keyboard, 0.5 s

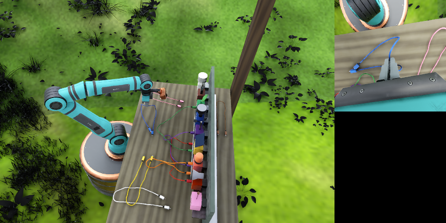R -127 1285 1119, -1 100 -1, 4 1 100, 3. Base. Camera 2198, 1 77 64, 100 -2 0

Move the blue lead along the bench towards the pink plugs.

> f57 w12 x3
